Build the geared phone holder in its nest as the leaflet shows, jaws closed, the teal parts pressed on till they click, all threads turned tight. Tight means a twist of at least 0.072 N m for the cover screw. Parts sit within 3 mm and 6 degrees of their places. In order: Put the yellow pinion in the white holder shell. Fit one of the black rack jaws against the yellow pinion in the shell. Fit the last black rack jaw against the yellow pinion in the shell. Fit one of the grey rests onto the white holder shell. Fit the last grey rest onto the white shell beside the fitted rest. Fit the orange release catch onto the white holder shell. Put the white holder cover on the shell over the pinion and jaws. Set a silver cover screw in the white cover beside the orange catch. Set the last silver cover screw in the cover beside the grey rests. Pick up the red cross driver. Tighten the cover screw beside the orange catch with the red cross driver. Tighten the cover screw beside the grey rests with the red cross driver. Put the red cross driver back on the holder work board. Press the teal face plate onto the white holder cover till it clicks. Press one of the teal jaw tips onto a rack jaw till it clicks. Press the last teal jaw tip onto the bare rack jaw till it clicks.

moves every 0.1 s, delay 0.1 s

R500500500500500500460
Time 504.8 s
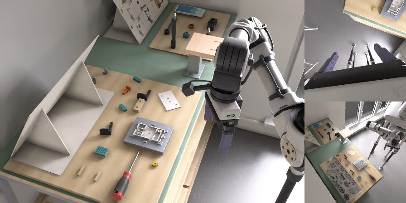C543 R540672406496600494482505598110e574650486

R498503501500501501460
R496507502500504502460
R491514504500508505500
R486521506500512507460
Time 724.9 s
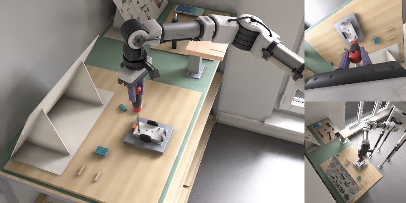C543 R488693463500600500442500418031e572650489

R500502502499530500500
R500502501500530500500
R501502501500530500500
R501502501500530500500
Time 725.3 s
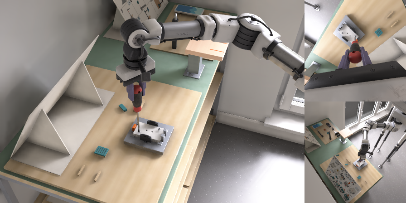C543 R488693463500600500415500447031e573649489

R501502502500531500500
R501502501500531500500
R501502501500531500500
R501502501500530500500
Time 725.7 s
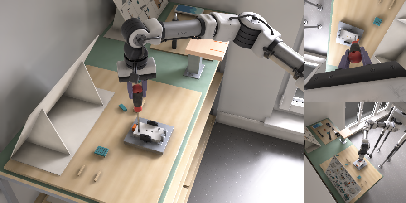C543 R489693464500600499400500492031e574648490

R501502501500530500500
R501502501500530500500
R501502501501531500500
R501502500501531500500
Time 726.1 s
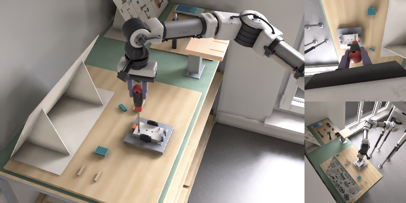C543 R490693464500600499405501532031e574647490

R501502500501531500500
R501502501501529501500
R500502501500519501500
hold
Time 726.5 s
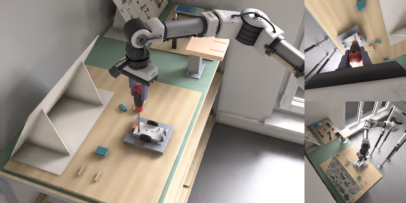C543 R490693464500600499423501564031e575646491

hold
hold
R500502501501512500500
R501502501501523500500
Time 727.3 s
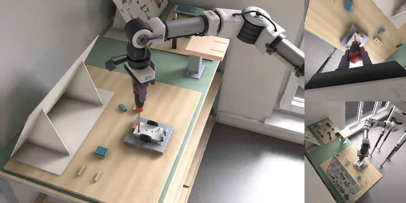C543 R491693463500600499461501592031e576644491

R500502500501530500500
R500502500501531499500
R500502500501531499500
R500502500501531499500
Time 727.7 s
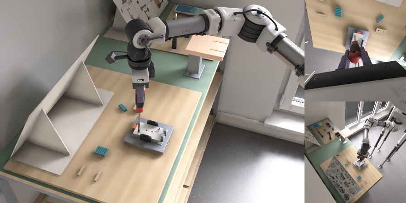C543 R491693463500600499497501600031e576643491

R501502500501530500500
R501502500501530499500
R500502500501531499500
R500502500501531499500
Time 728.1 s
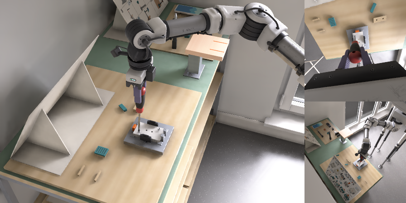C543 R491693462499600498542502591031e577641490

R500502499502531499500
R500502500502528499500
R500502500501519499500
hold
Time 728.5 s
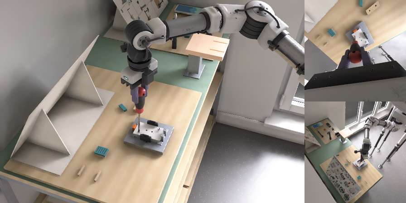C543 R491693461499600499572502570031e577639490

hold
hold
R500502501501511498500
R500502500501523498500
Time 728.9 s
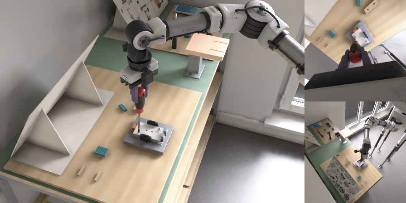C543 R491693461499600499573502568031e577639490

R500502500501529498500
R500502500501530499500
R500502500501530499500
R499502500501530498500
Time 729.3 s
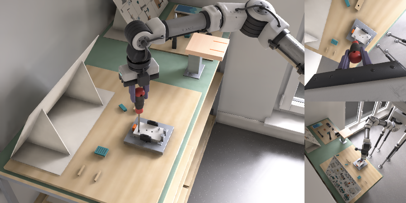C543 R490693461499600499595502530031e577637488

R499502500501529498500
R499502501500529498500
R500502501500530499500
R500502501500530499500
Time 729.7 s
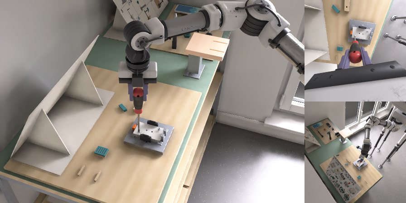C543 R489693461499600499600501490031e576635487

R500502500500530498500e497498497
R499502501500528498500
R499502500501518498500
hold
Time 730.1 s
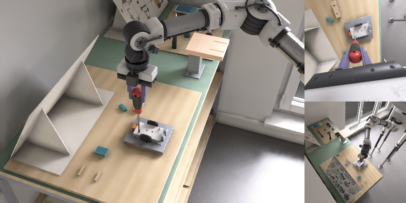C543 R489693461499600499591501458031e576634487

R501502500501502499500
R501502501500501499500
hold
hold
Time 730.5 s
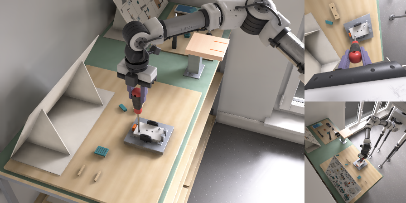C543 R489693461499600500589501455031e576633486

R500501500500506499500
R499500500500512499500
R498500500500511499500
hold
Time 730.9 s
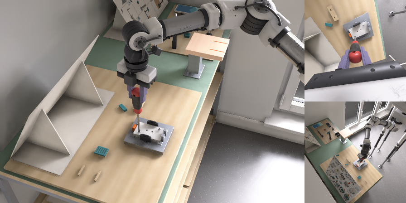C543 R488693461500600500583500445031e575633485

R500500499500497500500
R501500500500494500500
R501499500500495500500
hold
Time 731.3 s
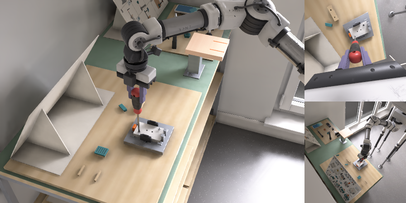C543 R489693461500600500586500448031e575633485

R500497500
R500495500
R500494500e498501499
R500495500500495500500e498507502
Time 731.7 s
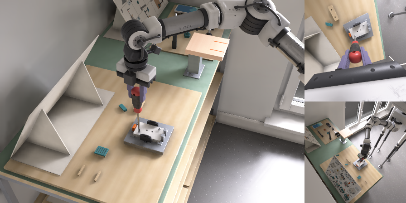C543 R489691461500600500586500449031e575633485

R502498500500475500500e498515506
R504500501501452500500
R505501502501439500500
R504500501501436500500
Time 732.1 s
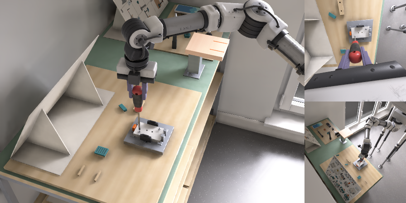C543 R490691461500600500600500501031e575638488

R503500502501436500500
R502500502501436500500
R502500504500436500500
R501499503500436500500e502504503
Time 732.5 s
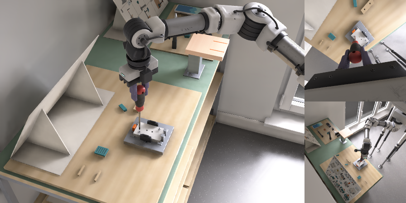C543 R491691462500600500562499578031e576641489

R500500504500436501500
R499499503501436501500
R499500503501436500500
R498500502501436500500
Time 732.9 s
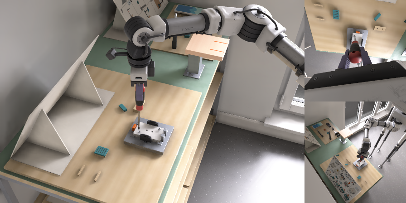C543 R491691463500600500479500598031e576643490

R498500502501436500500
R497500502501435500500
R497500501501435500500
R497500500500436500500
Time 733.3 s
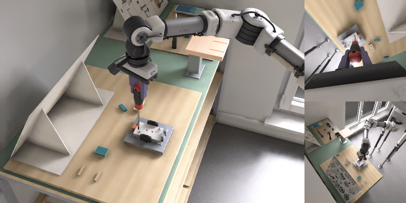C543 R490691464500600501416500554031e575646490

R497500499500436500500
R497500499501436500500
R497500498501435500500
R498499497501435500500
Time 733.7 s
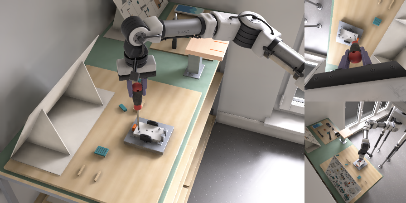C543 R488691464500600500409500459031e573648489

R498499497500436500500
R499500497500440500500
R500504498500460500500
R500506500500486500500
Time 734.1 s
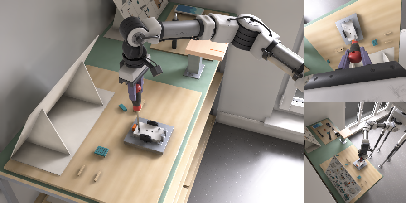C543 R488691462500600500464500407031e572650489

R500506501500512500500
R500505502500525500500
R501503501500521500500
hold
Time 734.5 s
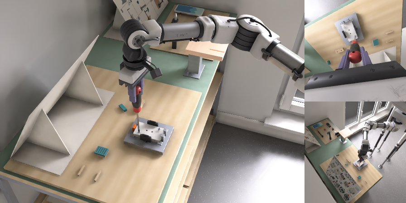C543 R488693463500600500446500416031e572650489

R500502500500502500500
hold
hold
R500502500500512500500
R500502501500523500500
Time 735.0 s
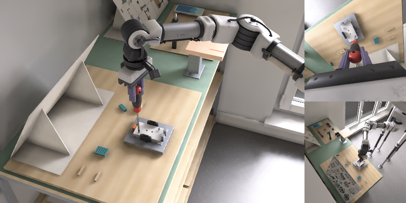C543 R488693463500600500439500421031e572650490

R500502501500530500500
R500502501499530500500
R500502501499531500500
R501502501500531500500
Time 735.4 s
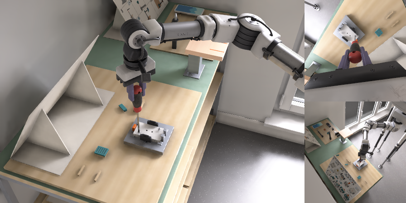C543 R488693463500600500412500452031e573649490

R501502501500530500500
R501502501500530500500
R501502502500531500500e502502502
R501502501500531500500
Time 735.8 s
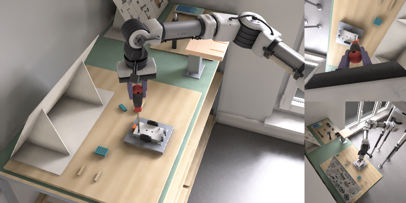C543 R489693464501600500400500492031e573649490

R501502501500530501500
R501502501500530500500
R501502501500531500500
R501502501500531500500
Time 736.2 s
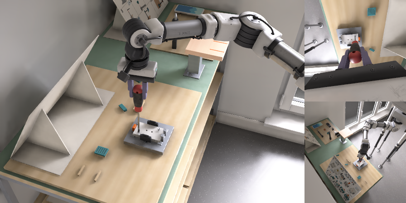C543 R489693464500600499404501527031e574649490

R501502500501531500500
R501502500501529500500
R500502501501519500500
hold
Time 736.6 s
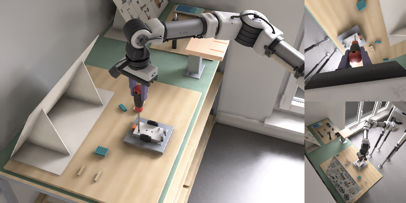C543 R490693463500600499423501564031e575647491

R500500500500497500500
hold
hold
hold
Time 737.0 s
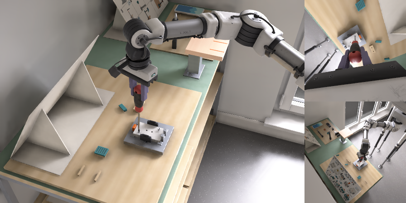C543 R490693463500600499421501562031e575647491

hold
R500501500500504500500
R500502499501508500500
R500502499501510500500
R500502500500510500500
R500500500500499500500
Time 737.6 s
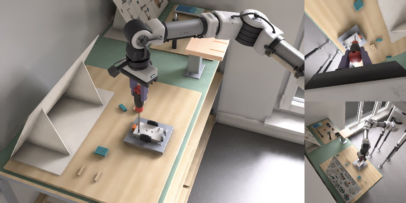C543 R490693463500600500426500568031e575647491

hold
hold
hold
hold
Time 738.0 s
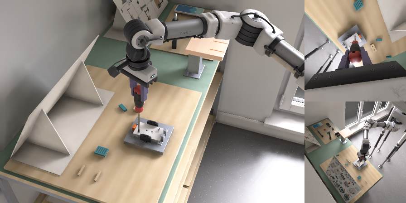C543 R490693463500600500426500567031e575647491

R500501500500507500500
R500501500499512500500
R500501500499510500500
hold
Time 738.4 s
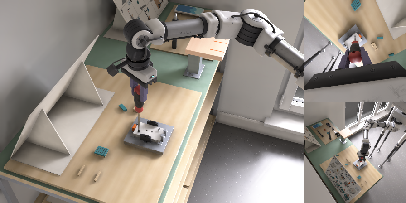C543 R490693463500600500433500574031e575647491

R500501500500498500500
R500500500500495500500
R500500500500495500500
R500499500
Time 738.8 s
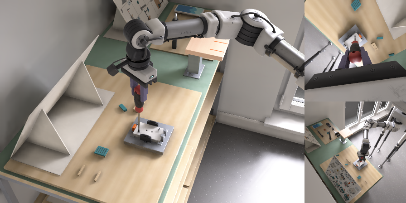C543 R490693463500600500431500572031e575647491

R500497500
R500495500
R500494500
R500495500500497500500
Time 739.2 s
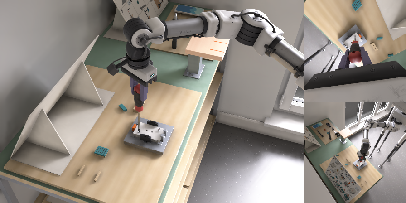C543 R490691463500600500430500571031e575646490

R502496501500479500500
R506496502500459500500
R512497504501447500500
R517499504501444500500
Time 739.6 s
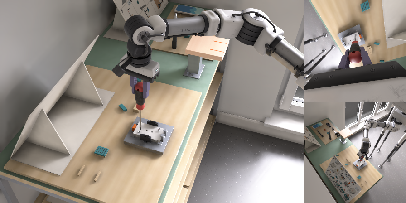C543 R493690464500600500405500532031e576646492

R521500504500444500500
R522500503500444500500
R522500503500444500500
R520500502501444500500e517495510
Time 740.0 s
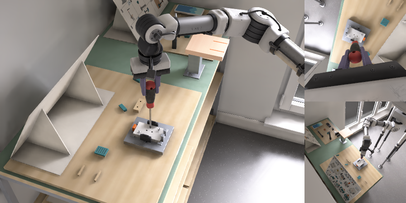C543 R501690465500600500410500456031e583649497

R516500501501444500500e514493507
R511499499501448500500
R505500499500466499500
R501500500500486499500
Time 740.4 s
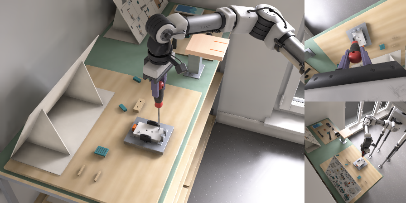C543 R506690465500600500457500410031e587648500

R500500500500497500500
hold
hold
hold
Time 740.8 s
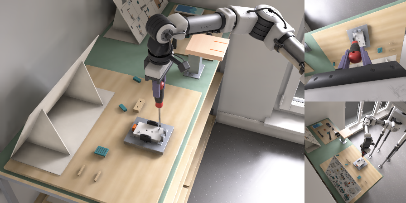C543 R506690465500600500459500409031e587648500

hold
R499501500
R498503500
R498505500
R499505500500502500500
R501504501500515500500
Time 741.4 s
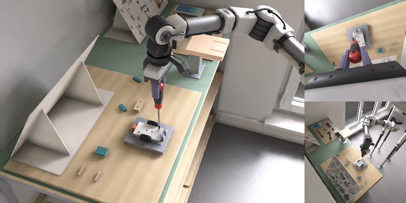C543 R505691465500600500458500409031e587649500

R501504502500526500500
R501503501500522500500
hold
hold
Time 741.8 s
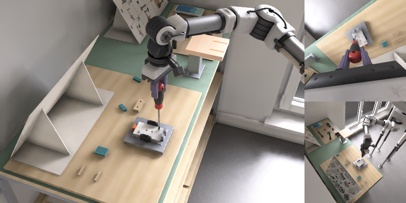C543 R506692465500600500437500423031e587648500

hold
R501503501500524500500
R501503502499548500500
R502503502499562500500
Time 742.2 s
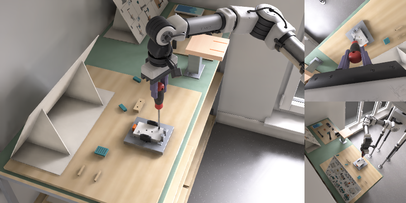C543 R506692466500600500416500445031e588647500

R502503502499564500500
R503503501500564500500
R503503500500564500500
R503503499500564500500
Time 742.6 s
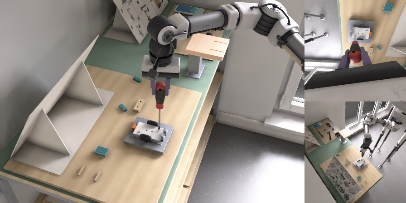C543 R507692466500600500404500529031e590642500

R502503499500564500500
R502503499500563500500
R501503498500563500500
R501503498500564500500
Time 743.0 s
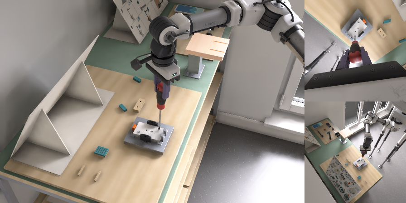C543 R508692465500600499451501587031e591639499

R500503498500564500500e500497499
R499503498500564500500e499501500
R499503498500564500500e498500499
R498503498500564500500e498502500
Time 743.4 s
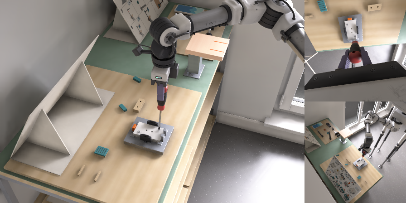C543 R508692464500600499535501593031e591636498

R498503498500564500500
R497503499500564499500e496503499
R497503500500564499500e496503499
R497503500500563499500
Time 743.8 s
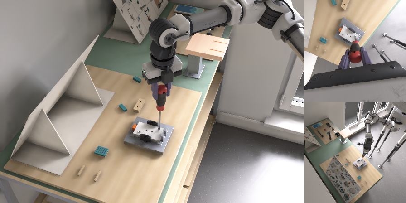C543 R507692463500600500595500532031e591636498

R497502501500559499500e498496497
R498499501500537499500e497503499
R500496501501508500500
R502496501501475500500e500510504
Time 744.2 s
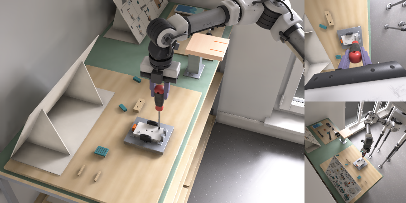C543 R506692463500600500595500469031e590636497

R503496501501452500500e500513505
R503499500501440500500
R502500501501438500500e502506503
R503500502501437500500
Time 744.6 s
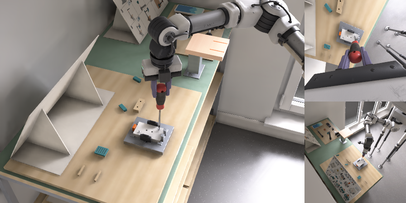C543 R507691463500600500590500543031e590641499

R503500502501437500500
R502500502500437500500
R501500503500438500500
R500500503500438500500
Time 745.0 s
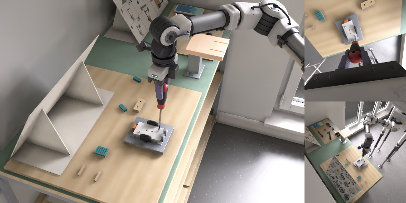C543 R508691464500600500525500597031e590645500

R500500503501437501500
R499500503501437500500
R498499503501437500500
R497500502501437500500e499503500
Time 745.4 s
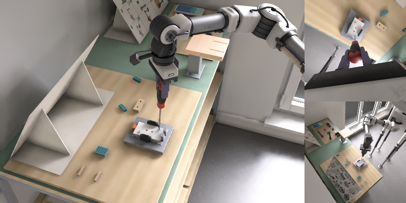C543 R508691466500600500452500588031e589648501

R497500502500437500500e500496499
R497500501500438500500
R497500501501438500500
R497500500501437501500
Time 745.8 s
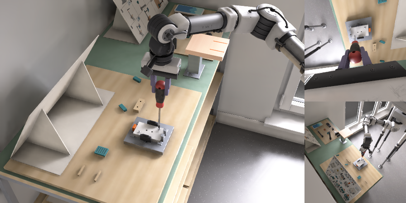C543 R507691466500600500400500509031e588649500

R497500499501437500500e498496498
R497499498500437500500e499494498
R498499498501437500500
R498500497500437500500
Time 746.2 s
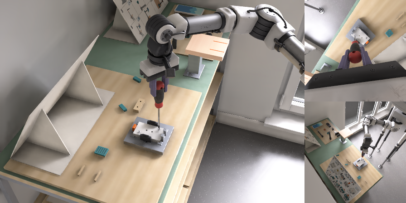C543 R506690466500600500429500430031e587648500

R499501497501441500500
R499501498500461500500
R500503499500486500500
R500504501500512500500
